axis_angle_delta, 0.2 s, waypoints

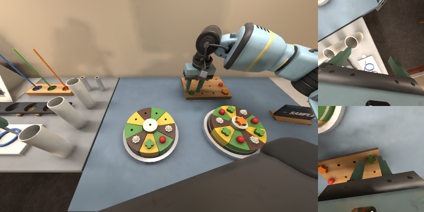R 536 -279 46, 0 1 -100, 24 97 1, 41. L 380 308 194, -1 0 -100, -58 81 0, 110. Base. Head -16 50. Camera 215 -22 379, 62 -18 -77, -28 -96 0

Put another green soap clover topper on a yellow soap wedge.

right position: 0.0 0.0 -1.0; rotation: -0.01 -0.05 -1.00 0.5; gripper: 2.3
left position: 0.0 0.0 0.0
base: 0.0 -0.1 0.0
